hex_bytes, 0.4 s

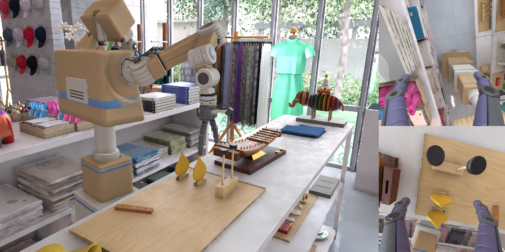R 72 338 1029, 4 100 -2, -43 0 -90, 126, tips 0 -74 146, 0 74 147. L -336 244 1808, 0 100 0, 72 0 -70, 126, tips 0 75 146, 0 -74 147. Base. Camera 498, 0 25 97, 100 -1 0

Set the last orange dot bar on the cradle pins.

7BC9787CD7D686F9A00008008008008008008007FB8027FA800800800000800800800800800800804800800
